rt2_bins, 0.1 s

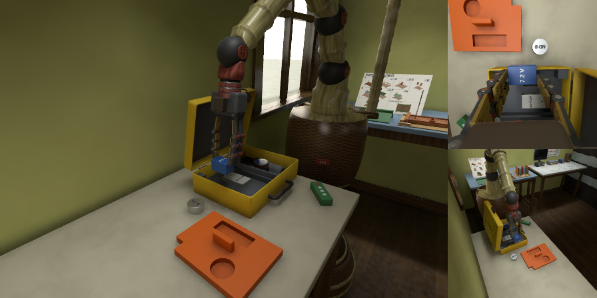R 665 -292 173, 16 -3 -99, -31 -95 -2, 55. Base. Camera 1261 -68 454, -86 -33 -38, -35 94 -2

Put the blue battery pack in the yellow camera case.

0 119 125 115 128 128 128 166 128 128 128
